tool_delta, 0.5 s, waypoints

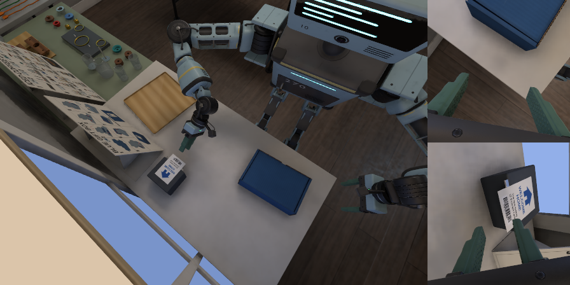R -133 809 326, -48 66 -59, -41 -75 -52, 38. L 461 745 110, -28 96 6, 23 0 97, 80. Base. Camera 915, -1 92 40, 100 1 0

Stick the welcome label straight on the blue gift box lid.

R501521557500501499500 L500500501 B500500500
